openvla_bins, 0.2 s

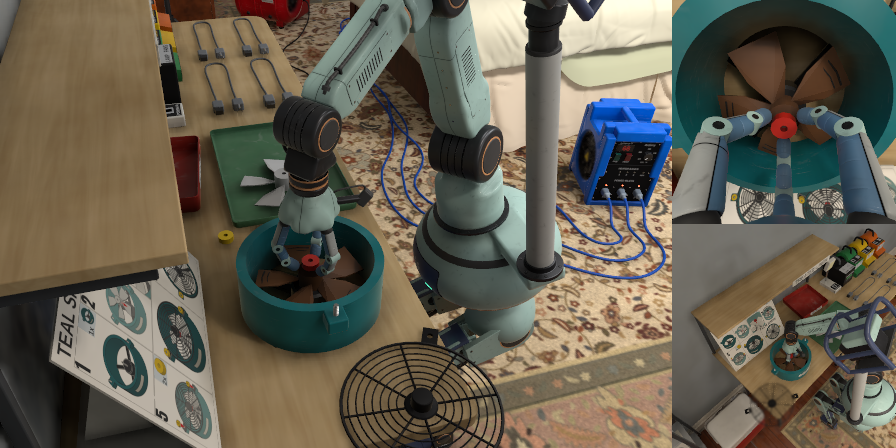R -42 60 1019, -1 78 63, -28 60 -75, 35, tips 0 -25 147, 22 13 147, -23 13 147. Base. Camera 772, 1 -78 -62

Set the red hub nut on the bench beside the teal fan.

128 128 128 128 190 179 45 128 131 128 126 126 128 132 127 128 128 128 128
